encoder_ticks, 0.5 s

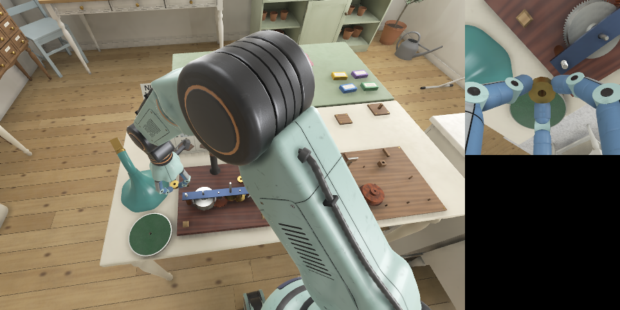R joints -39 37 96 -6 42 -154, 401 338 137, 0 0 -100, -95 -30 0, 21, tips 0 -20 145, 16 9 145, -16 9 145. Torso joints 304. Base. Head -8 54. Camera 42 199 759, 58 -8 -81, -14 -99 0
1599,2470,3144,1981,2530,295,21,0,-20,145,16,9,145,-16,9,145,304,0,0,2048,1956,2662

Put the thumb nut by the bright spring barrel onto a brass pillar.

1616,2442,3217,1977,2487,146,7,0,-9,141,3,1,138,-3,2,139,304,0,0,2048,1954,2662
